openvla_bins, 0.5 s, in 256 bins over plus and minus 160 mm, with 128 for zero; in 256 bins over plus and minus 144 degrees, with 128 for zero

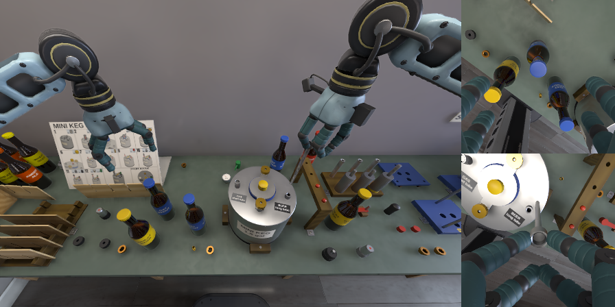R 196 -15 370, 0 71 71, 90 -31 31, 11, tips 18 -13 131, 19 15 131, -19 7 130, -19 -5 130. L -259 -3 420, 0 70 71, 75 -47 46, 86, tips 19 51 131, 19 -51 131, -19 -51 131, -19 51 131. Base. Head 0 45. Camera 1368, 0 -70 -71

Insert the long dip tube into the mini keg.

127 131 129 128 127 126 0 128 128 128 128 128 128 128 128 128 128 128 128 128 128 128 128 128 128 195 128 128 128 128 128 128 128 128 128 128 128 128 128 128 128 128 128
